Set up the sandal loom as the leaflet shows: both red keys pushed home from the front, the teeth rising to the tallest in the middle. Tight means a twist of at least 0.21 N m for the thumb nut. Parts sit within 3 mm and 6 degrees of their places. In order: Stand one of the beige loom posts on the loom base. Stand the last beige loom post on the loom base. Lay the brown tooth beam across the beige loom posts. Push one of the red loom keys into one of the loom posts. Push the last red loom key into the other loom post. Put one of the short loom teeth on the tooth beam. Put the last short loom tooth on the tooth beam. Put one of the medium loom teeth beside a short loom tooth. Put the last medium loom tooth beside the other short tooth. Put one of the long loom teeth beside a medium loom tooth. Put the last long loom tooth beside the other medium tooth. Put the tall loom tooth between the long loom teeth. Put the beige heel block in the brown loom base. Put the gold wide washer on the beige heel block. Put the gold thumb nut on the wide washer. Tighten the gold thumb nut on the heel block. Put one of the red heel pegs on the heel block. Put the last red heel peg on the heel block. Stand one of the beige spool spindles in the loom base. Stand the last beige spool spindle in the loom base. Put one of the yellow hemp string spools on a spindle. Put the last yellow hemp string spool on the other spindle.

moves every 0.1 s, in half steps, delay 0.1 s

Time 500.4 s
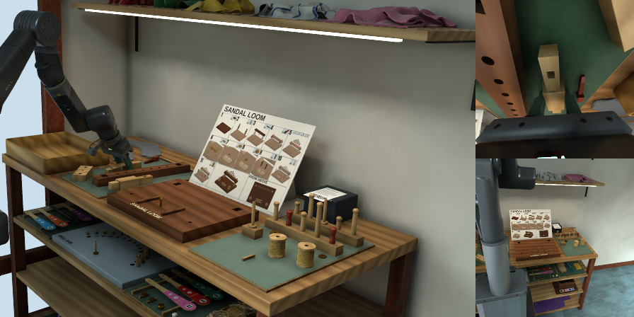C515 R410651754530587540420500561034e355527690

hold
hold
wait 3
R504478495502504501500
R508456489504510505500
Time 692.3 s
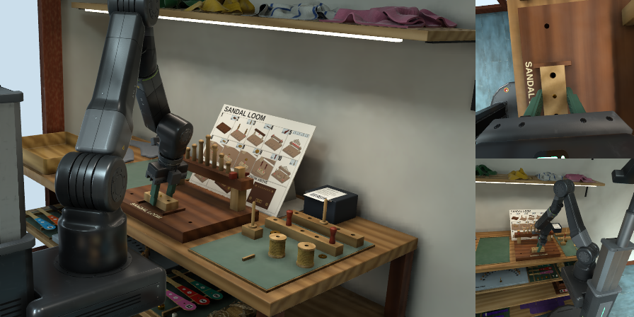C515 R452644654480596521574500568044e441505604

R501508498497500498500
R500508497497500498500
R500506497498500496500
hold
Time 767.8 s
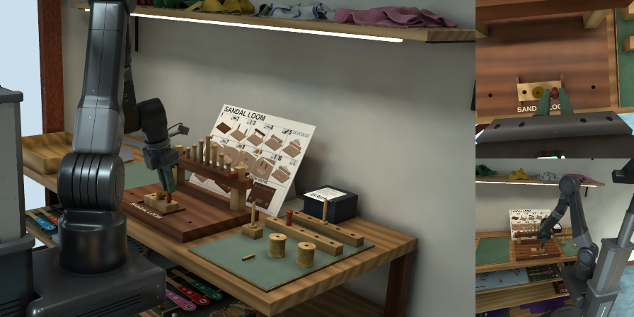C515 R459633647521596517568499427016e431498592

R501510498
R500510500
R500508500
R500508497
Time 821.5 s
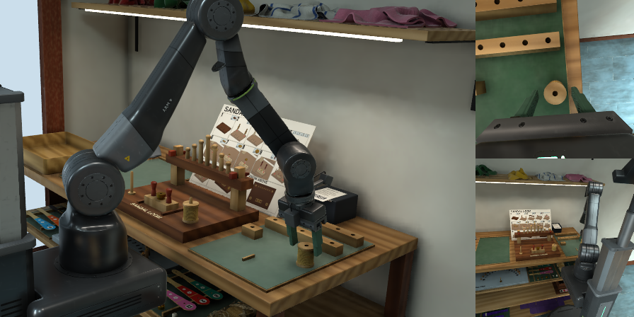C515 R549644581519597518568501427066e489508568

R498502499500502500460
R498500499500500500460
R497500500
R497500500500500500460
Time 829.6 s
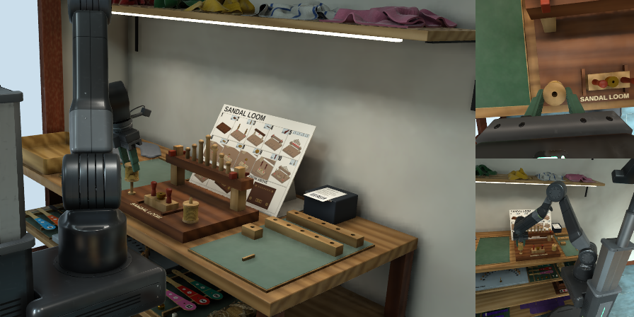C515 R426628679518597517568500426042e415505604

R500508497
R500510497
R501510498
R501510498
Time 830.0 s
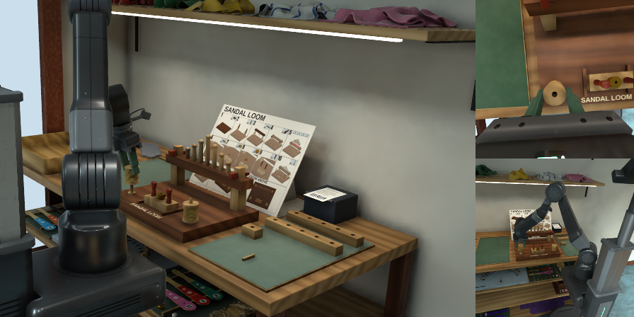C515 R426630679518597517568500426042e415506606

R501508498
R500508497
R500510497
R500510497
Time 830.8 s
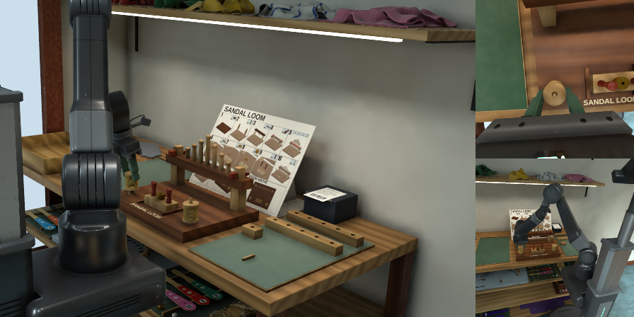C515 R426635679518597517568500426042e414509609

R501508498
R500510497
R500510497
hold
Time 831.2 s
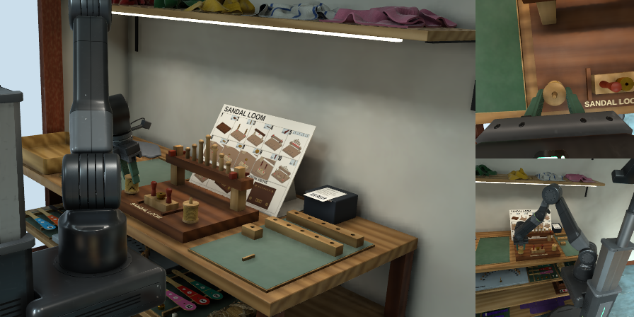C515 R426637679518597517568500426042e414510610

R501498498
hold
hold
hold
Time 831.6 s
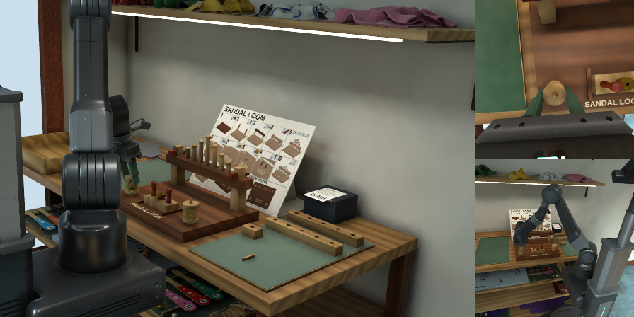C515 R426637679518597517568500426042e414510610

hold
hold
R501498498500500500516
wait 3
R498494496
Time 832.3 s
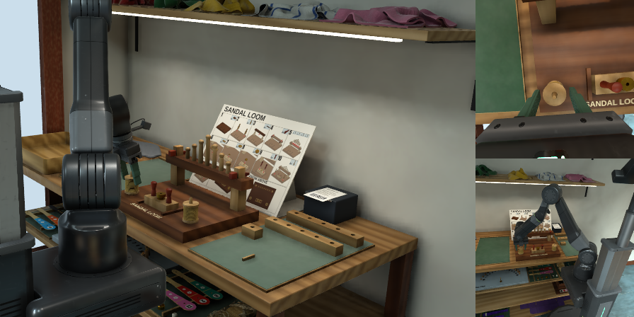C515 R427637679518597517568500426058e414510610

R495476494
R491456488
R486438485
R478428479500500500512
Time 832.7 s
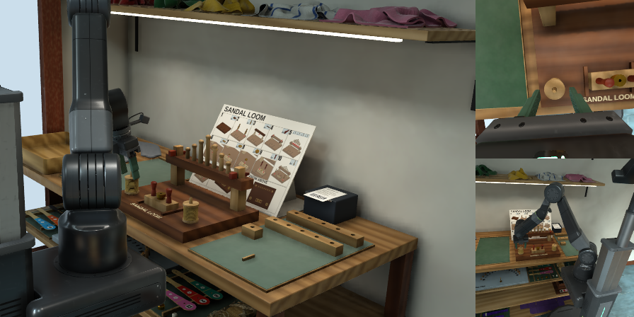C515 R425631678518597517568500426058e414507607

R469420472
R465418464
R465424464
R468438469
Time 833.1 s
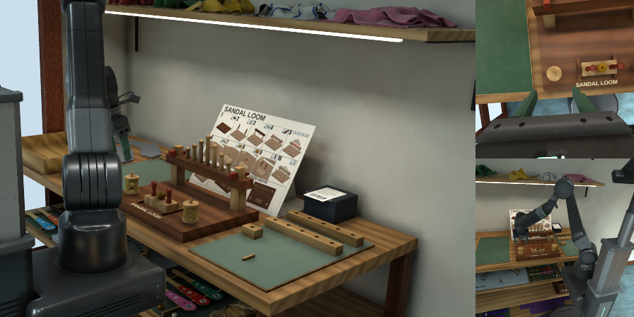C515 R418614672518597518568501426070e414499593

R478458479
R487472488
R493482492
R495488494
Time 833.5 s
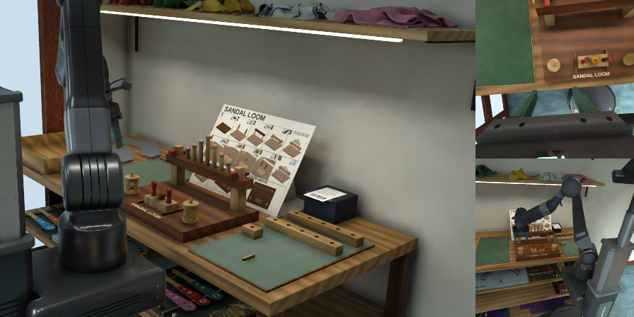C515 R414606668518597517568500426070e415495584

hold
hold
hold
hold
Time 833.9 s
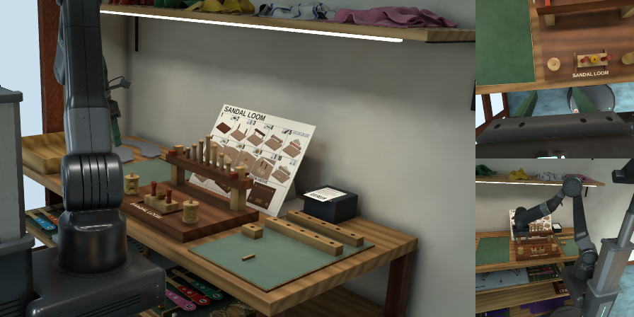C515 R413605667518597517568500426070e415495583

hold
hold
hold
hold
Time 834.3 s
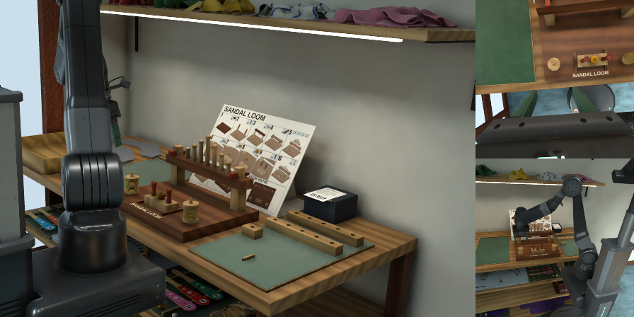C515 R413605667518597517568500426070e415495583

hold
hold
hold
hold
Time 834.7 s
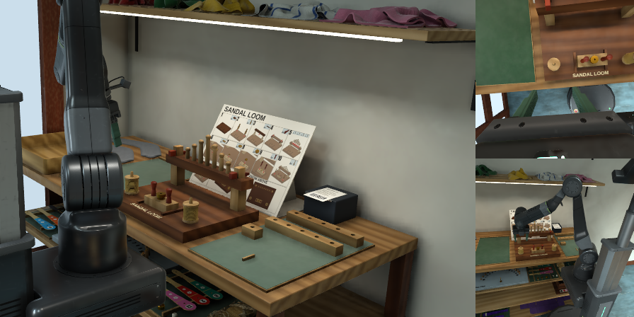C515 R413605667518597517568500426070e415495583

done
